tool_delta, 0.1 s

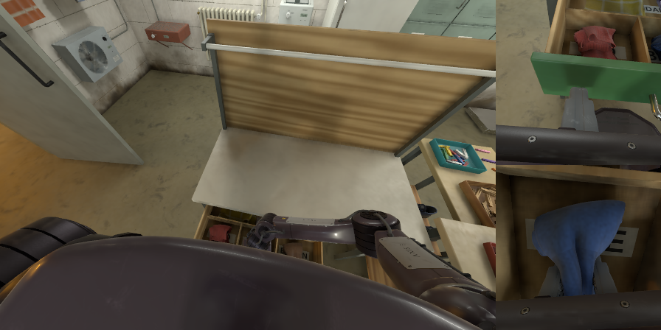R 36 833 104, -1 100 2, 100 1 -4, 27. L -208 758 0, 15 62 77, 98 0 -20, 0. Base. Head 12 56. Camera 1526, 0 83 56, 100 0 0

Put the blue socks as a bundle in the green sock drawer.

R500501507500500500499 L500500500 B500500500
